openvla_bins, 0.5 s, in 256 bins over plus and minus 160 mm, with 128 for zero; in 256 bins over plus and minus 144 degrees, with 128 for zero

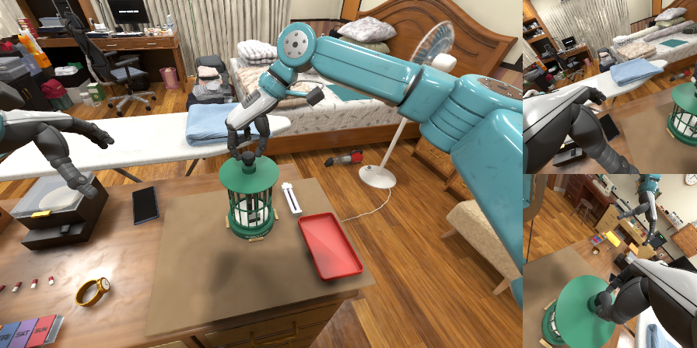R -30 -45 472, 1 75 67, -97 17 -18, 17, tips 15 25 124, 15 68 125, 7 45 63. L -275 -15 366, 37 60 71, 34 62 -70, 96, tips 15 25 116, 21 -118 116, 4 -119 118. Base. Head -17 42. Camera 535, 0 -75 -67

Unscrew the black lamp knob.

128 128 128 128 163 159 58 128 126 128 128 131 128 128 128 128 128 128 128 128 128 128 255 128 128 128 128 128 128 128 128 128 128 128 128 128 128
